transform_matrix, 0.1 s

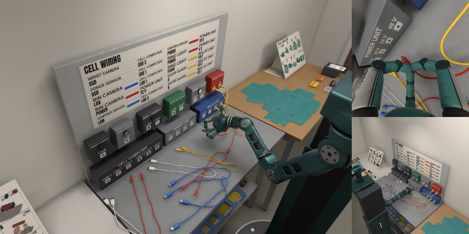R -33 -590 70, 15 -62 -77, -17 75 -64, 1, tips 0 -5 134, 9 5 137, -9 5 137. Base. Camera 857 -3 976, -58 -54 -61, -69 73 1
matrix: -0.974 -0.170 0.147 -0.033 -0.225 0.748 -0.624 -0.590 -0.004 -0.642 -0.767 0.070; gripper: 0.001; thumb: 0.000 -0.005 0.134; index: 0.009 0.005 0.137; middle: -0.009 0.005 0.137
base: 0.000 0.000 0.000

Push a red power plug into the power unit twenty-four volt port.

matrix: -0.999 -0.031 0.031 -0.039 -0.044 0.730 -0.683 -0.589 -0.001 -0.683 -0.730 0.083; gripper: 0.000; thumb: 0.000 0.003 0.127; index: -0.008 -0.005 0.121; middle: 0.008 -0.005 0.121
